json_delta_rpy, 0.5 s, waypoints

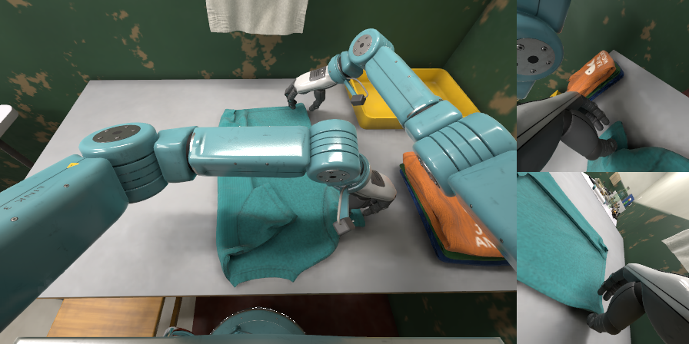R 708 -129 32, 25 0 -97, 21 98 5, 37, tips 15 21 124, 21 73 125, 4 73 125. L 375 -203 41, 0 0 -100, -19 98 0, 27, tips 15 -26 124, 21 -68 125, 4 -68 125. Base. Head 0 56. Camera 180 0 472, 56 0 -83, 0 -100 0

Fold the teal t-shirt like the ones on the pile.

{"right": {"position": {"x": 0.1, "y": -0.1, "z": -3.4}, "thumb": {"thumb_x": 0.0, "thumb_y": 0.6, "thumb_z": 0.0}, "index": {"index_x": -0.1, "index_y": -0.2, "index_z": -0.1}, "middle": {"middle_x": 0.0, "middle_y": -0.3, "middle_z": 0.0}}, "left": {"position": {"x": -2.0, "y": -6.9, "z": -12.9}, "rotation": {"roll": 0.0, "pitch": 0.0, "yaw": -0.5}, "thumb": {"thumb_x": 0.1, "thumb_y": 0.2, "thumb_z": 0.0}, "index": {"index_x": 0.0, "index_y": 0.7, "index_z": -0.1}, "middle": {"middle_x": 0.0, "middle_y": -0.1, "middle_z": 0.0}}, "base": {"forward": -0.2, "left": -0.2, "turn_left": 0.0}, "head": {"pan": 0.0, "tilt": -0.1}}
